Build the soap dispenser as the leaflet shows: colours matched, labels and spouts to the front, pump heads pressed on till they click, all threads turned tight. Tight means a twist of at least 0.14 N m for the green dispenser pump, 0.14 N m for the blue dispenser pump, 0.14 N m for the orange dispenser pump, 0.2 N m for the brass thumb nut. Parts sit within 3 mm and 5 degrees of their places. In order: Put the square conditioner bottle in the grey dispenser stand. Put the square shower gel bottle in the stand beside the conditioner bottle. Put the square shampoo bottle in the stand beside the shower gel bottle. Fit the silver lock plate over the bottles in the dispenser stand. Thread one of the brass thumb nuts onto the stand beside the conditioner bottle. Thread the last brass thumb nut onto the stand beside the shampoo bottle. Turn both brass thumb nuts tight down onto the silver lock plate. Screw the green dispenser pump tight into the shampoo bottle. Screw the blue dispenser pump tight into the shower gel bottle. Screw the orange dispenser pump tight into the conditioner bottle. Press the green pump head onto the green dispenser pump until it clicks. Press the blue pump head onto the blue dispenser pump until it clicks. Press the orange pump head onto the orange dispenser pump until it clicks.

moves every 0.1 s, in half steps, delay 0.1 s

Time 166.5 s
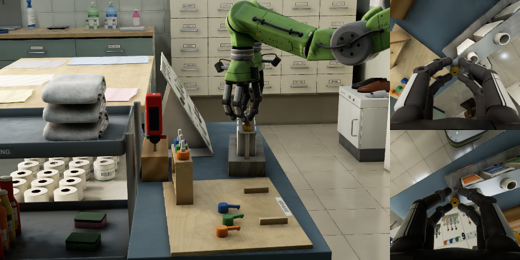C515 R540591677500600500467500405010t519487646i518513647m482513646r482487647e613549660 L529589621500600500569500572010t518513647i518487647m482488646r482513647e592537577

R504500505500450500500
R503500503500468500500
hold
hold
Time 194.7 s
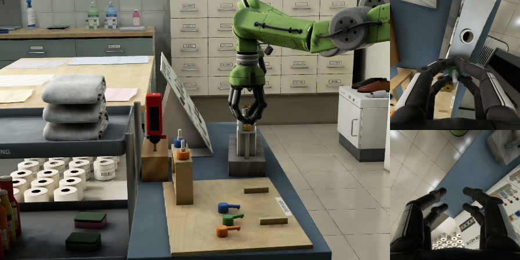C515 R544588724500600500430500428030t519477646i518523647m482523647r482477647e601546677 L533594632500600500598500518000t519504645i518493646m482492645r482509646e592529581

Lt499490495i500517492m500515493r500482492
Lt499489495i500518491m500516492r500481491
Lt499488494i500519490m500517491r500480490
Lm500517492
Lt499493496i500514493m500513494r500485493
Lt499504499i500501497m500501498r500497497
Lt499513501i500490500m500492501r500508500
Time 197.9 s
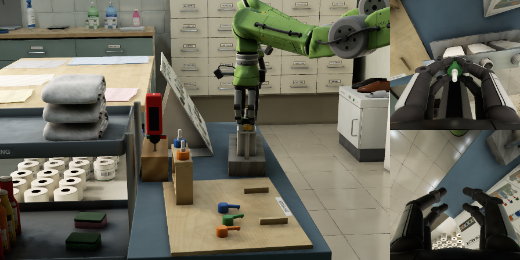C515 R544588724500600500430500428030t519477646i518523647m482523647r482477647e601546677 L533594632500600499522501597005t518511647i518489647m482488647r482511647e592534581

Lt500485494i500518491m500521491r500484492
Lt500485493i500520490m500522490r500482491
L502498499500502500500i500518491m500520490
L502498499500534500500
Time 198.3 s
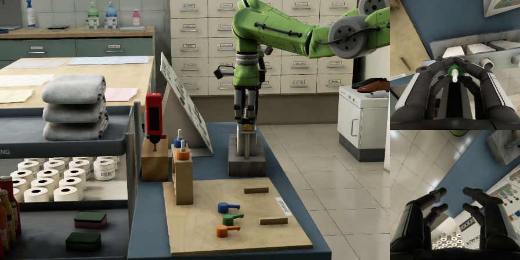C515 R544588724500600500430500428030t519477646i518523647m482523647r482477647e601546677 L533594632500600499522501597000t519506646i518492646m482493646r482509646e592534581

L502498499500576500500
L501498497503600501500
L501498497503606501500
L502496499500606500500t498489494i500519491m500515492r500484492
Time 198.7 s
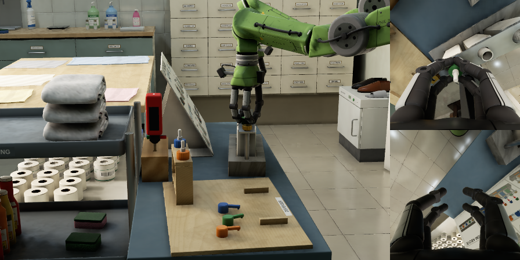C515 R544588724500600500430500428030t519477646i518523647m482523647r482477647e601546677 L533594631500600500563500578000t520503645i518492646m482497645r482507645e592533581

L502496499500604500500
L502498499500574500500
Lt498495497i500521490r500481491
L504498500500508500500
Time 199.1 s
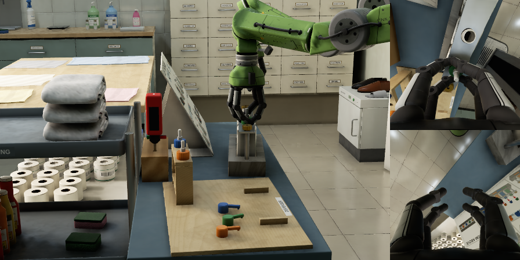C515 R543588724500600500430500428030t519477646i518523647m482523647r482477647e601546677 L533594631500600500598500521000t521497642i518490647m482501644r482509646e592530581

hold
Lm500513493
L502498499
hold
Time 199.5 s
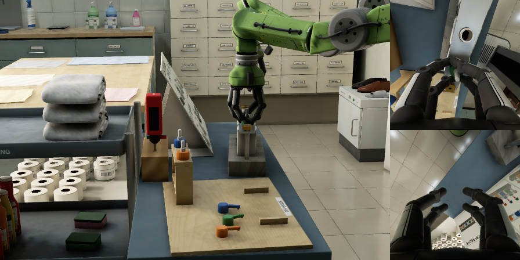C515 R543588724500600500430500428030t519477646i518523647m482523647r482477647e601546677 L533594631500600500598500518000t521498642i518489647m482500644r482510646e592530581

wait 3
Lt499498499i500519491m500509495r500483492
Lt499510502i500505496m500495500r500496497
Lt499521503i500491499m500481502r500510499
Lt499522503i500486500m500478502r500513500
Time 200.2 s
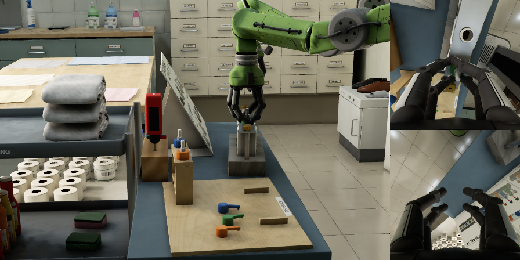C515 R544588724500600500430500428030t519477646i518523647m482523647r482477647e601546677 L533594631500600500598500518000t521499642i518489647m482498644r482511647e591530581

Lt498527505m500481502r500513500
Lt497527506i500493501m500491501r500510501
Lt498526506i500498500r500507500
Lt498525506
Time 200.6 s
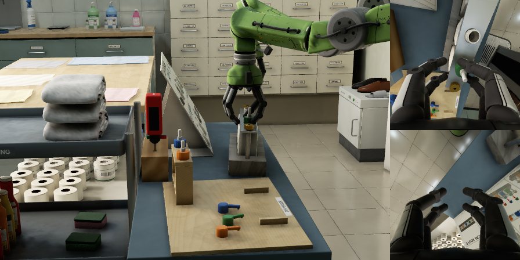C515 R543588724501600500431500428030t519477646i518523647m482523647r482477647e601546677 L531594631499600500598501517020t520513642i518477647m482477646r482525647e591530581

L513488501t497524505i500501499m500501500r500499499
L514460503t498515505i500503499m500502500
L510430502500494500500t499502502i500508498m500507498r500488497
L501412497500488500500t500487497i500513496m500513496r500482495
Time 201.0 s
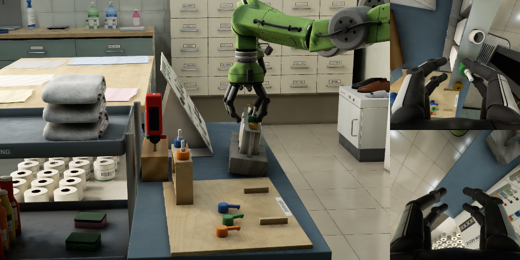C515 R543588724501600500430500428030t519477646i518523647m482523647r482477647e601546677 L533590631500600500599500517034t518527647i518478646m482477646r482532647e592529580

L485436480499462498500t501481494i500518493m500518493r500480494
L464474461499424498500t500502501i500493502m500494502r500502502
L448502448499398498500t500508503
L444510446499390498500
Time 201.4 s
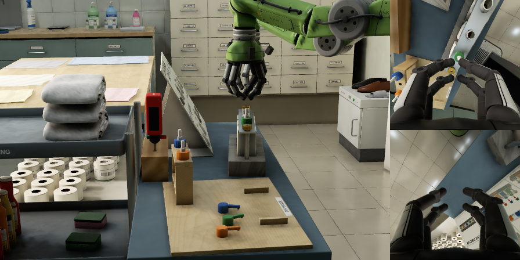C515 R544588724500600500430500428030t519477646i518523647m482523647r482477647e601546677 L530578628499600500590500545008t518514644i518490642m482490642r482513643e590524580

L445510447500388500500
L448510448498388501500
L448510448499388503500
L445510447499388503500
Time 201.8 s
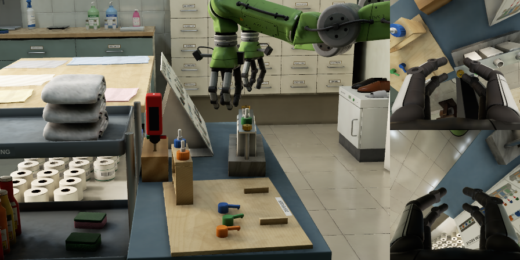C515 R543588724500600500430500428030t519477646i518523647m482523647r482477647e601546677 L517580617501600500529500596029t518523647i518478647m482478647r482523647e583528578

L446512445501388502500
L444510446500386500500
L445510447500388500500
L445510447499388503500
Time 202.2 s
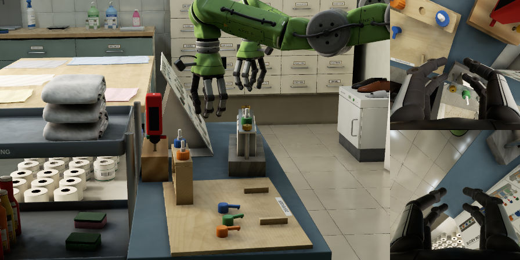C515 R544588724500600500430500428030t519477646i518523647m482523647r482477647e601546677 L505583606501600500449500586030t518523647i518477647m482478647r482523647e575530576

L448510448499390503500
L450510449499394503500
L460508456500410500500
L469506468500432500500
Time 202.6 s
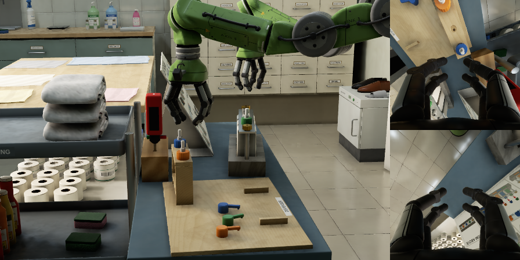C515 R544588724500600500430500428030t519477646i518523647m482523647r482477647e601546677 L494585596501600500403501523030t518523647i518477647m482478647r482523647e567532574

L481502480499460503500
L494500492499484503500
hold
hold
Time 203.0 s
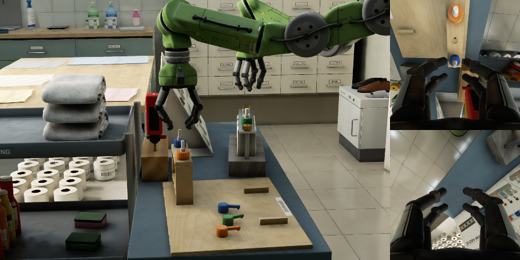C515 R543588724500600500430500428030t519477646i518523647m482523647r482477647e601546677 L488586591500600500401500490030t518523647i518477647m482478647r482523647e563531572

L504498498
hold
hold
Re496508502 L502524499e498518501
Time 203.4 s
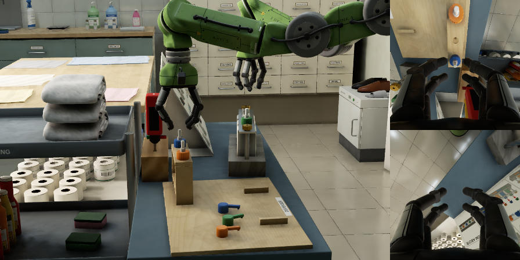C515 R544588724500600500430500428030t519477646i518523647m482523647r482477647e601546677 L489586591500600500401500490030t518523647i518477647m482478647r482523647e563531572

L504546498
L504554498
L501542497
L503528497
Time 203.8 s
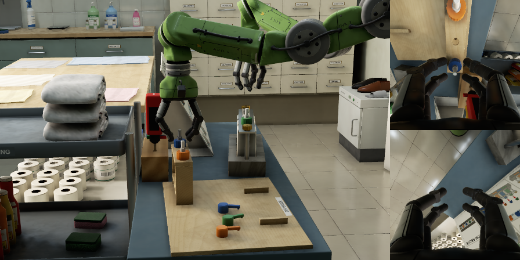C515 R544588724500600500430500428030t519477646i518523647m482523647r482477647e601547677 L489595592501600499400500490030t518523647i518477647m482478647r482523647e563535572

hold
hold
hold
Lt500495500i500505500m500505500r500495500
hold
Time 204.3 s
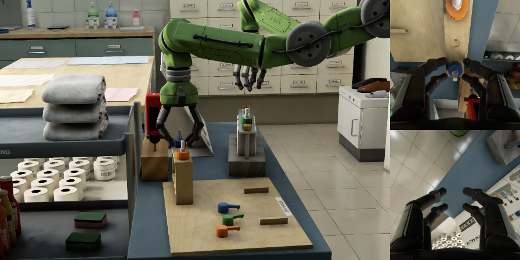C515 R544588724500600500430500428030t519477646i518523647m482523647r482477647e601547677 L489598591500600500400500490030t518523647i518477647m482478647r482523647e564537572

Lt500495500i500505500m500505500r500495500
Lt500495500i500505500m500505500r500495500
Lt500495500i500505500m500505500r500495500
Lt500495500i500505500m500505500r500495500
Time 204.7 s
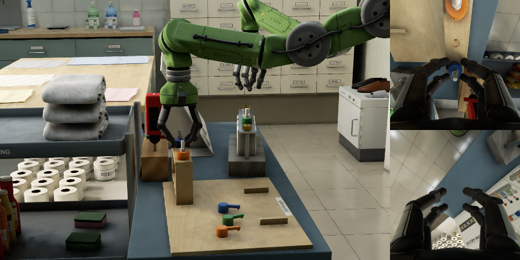C515 R544588724500600500430500428030t519477646i518523647m482523647r482477647e601547677 L489598591500600500400500490018t518516647i518483647m482483647r482517647e564537572

Lt500495500i500505500m500505500r500495500
Lt500495500i500505500m500505500r500495500
Lt500499500i500506500m500503500r500495500
Lt500497498i500505498m500505498r500495498
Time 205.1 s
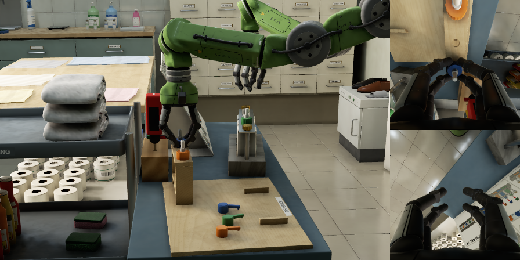C515 R544588724500600500430500428030t519477646i518523647m482523647r482477647e601547677 L489598591500600500400500490007t518511647i518488647m482488647r482512647e564537572

Lt500492496i500511494m500512494r500489494
Lt500486494i500517491m500519491r500482491
L502484499t500487494i500517491m500518491r500483491
L502456499r500484492
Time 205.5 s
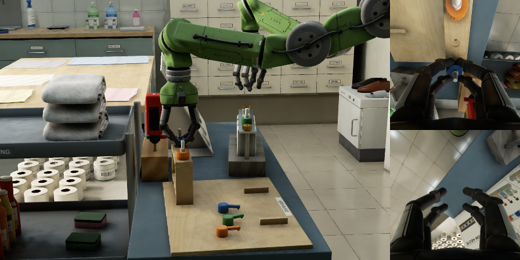C515 R544588724500600500430500428030t519477646i518523647m482523647r482477647e601547677 L489598591500600500400500490000t519508646i518492645m482492645r482508645e564537572

L504430498i500517492m500516492r500484492
L504416498t499489495
L501408497
L501406497
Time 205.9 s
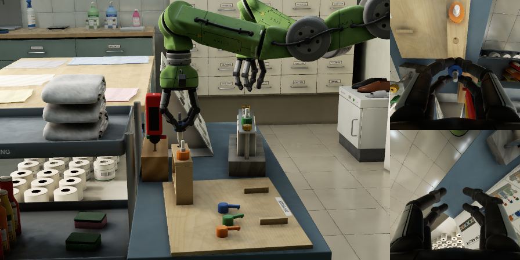C515 R544588724500600500430500428030t519477646i518523647m482523647r482477647e601547677 L489585592500600500400500490000t520507645i518492645m482493645r482508645e564533572

L509416507501486497500
L523432523501464497500
L539454544499438498500
Re498502501 L555476563499412498500e529494527
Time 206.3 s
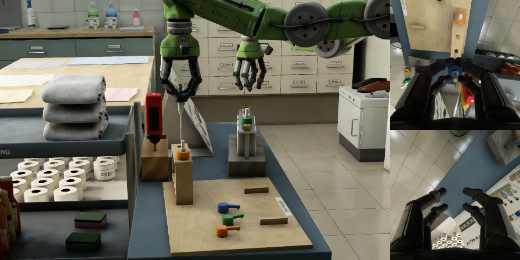C515 R544588724500600500430500428030t519477646i518523647m482523647r482477647e601547677 L491568594500600500402500478000t520507645i518493645m482493645r482508645e563525573

L564490575500396500500
L568494578500390500500
L565496577501388497500
L563496577501390497500
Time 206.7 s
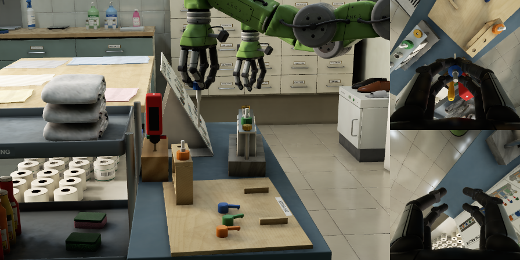C515 R544588724500600500430500428030t519477646i518523647m482523647r482477647e601547677 L503565608499600500440499420000t520506645i518493645m482493645r482508645e570528579

L565496577502390499500
L564496575502390499500
L566496574502390499500
L567494576502390499500
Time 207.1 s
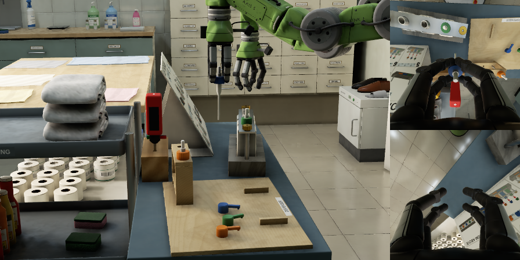C515 R543588724500600500430500428030t519477646i518523647m482523647r482477647e601547677 L516564625499600500516500401000t520506645i518493645m482493645r482508645e576530585

L564494575502390499500
L561494572502394499500
L552496561502410499500
L540496544502432499500
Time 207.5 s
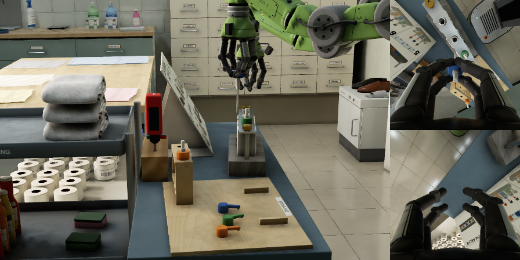C515 R544588724500600500430500428030t519477646i518523647m482523647r482477647e601547677 L529563641499600500581500442000t520506645i518493645m482493645r482508645e582529592

L526496526502458499500
L513496510502480499500
Lt499492496i500513494m500513494r500486494
Lt499494497i500510495m500510495r500489495
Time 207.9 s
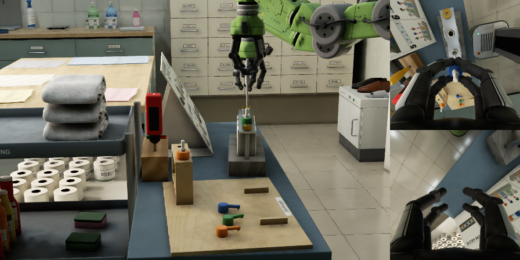C515 R544588724500600500430500428030t519477646i518523647m482523647r482477647e601547677 L535563648500600500596500473000t520506645i518493645m482493645r482508645e584528595

hold
Lr500489495
hold
hold
L499512498
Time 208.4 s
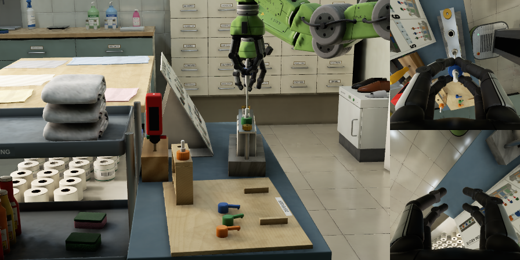C515 R544588724500600500430500428030t519477646i518523647m482523647r482477647e601547677 L535563648500600500596500473000t520506645i518493645m482493645r482508645e584528595

L497528497e496514502
L497540497e503518497
Re498498501 L499548498e503528497
L503562497
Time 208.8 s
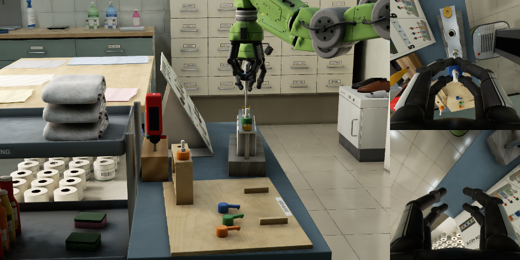C515 R544588724500600500430500428030t519477646i518523647m482523647r482477647e601547677 L534568648500600500596500473000t520506645i518493645m482493645r482508645e584531595

L503568497
L505568496
L504560498t499493496i500512494m500513494r500487494
L502552499t499491496i500514493m500514493r500485493
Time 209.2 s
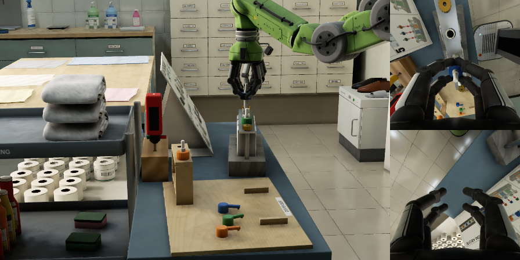C515 R544588724500600500430500428030t519477646i518523647m482523647r482477647e601547677 L534582648500600500596500473000t520506645i518493645m482493645r482508645e585539593

L501544497t499490495i500516492m500516492r500483492
L503534497
L503522497t498492496i500513494m500514494r500486494
L503512497t498494497i500511495m500511495r500489495
